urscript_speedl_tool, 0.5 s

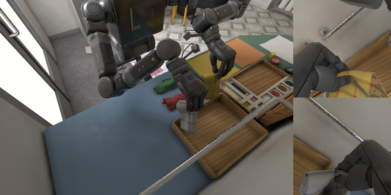R 172 440 267, 20 93 -32, 48 -38 -79, 0, tips 14 37 125, 21 51 126, 3 49 126, -13 47 121, -27 49 109. L 290 431 411, 17 93 -33, -44 38 82, 0, tips 16 -38 126, 22 -53 126, 3 -50 127, -13 -47 122, -28 -49 109. Base. Camera 663, -2 82 57, 100 2 0

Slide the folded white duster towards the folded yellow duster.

speedl(in_tool([-0.113, -0.057, -0.037, 0.00, 0.00, 0.02]), a=5) # right
rq_move(255) # right
set_thumb([0.000, 0.001, 0.000]) # right
set_index([0.000, -0.003, -0.002]) # right
set_middle([0.001, -0.003, -0.001]) # right
set_ring([0.000, 0.000, 0.000]) # right
set_little([0.000, 0.000, 0.000]) # right
speedl(in_tool([0.048, -0.020, 0.010, -0.01, 0.00, -0.01]), a=5) # left
rq_move(255) # left
set_thumb([0.000, 0.000, 0.000]) # left
set_index([0.000, 0.000, 0.000]) # left
set_middle([0.000, 0.000, 0.000]) # left
set_ring([0.000, 0.000, 0.000]) # left
set_little([0.000, 0.000, 0.000]) # left
set_base([0.000, 0.000, 0.000])
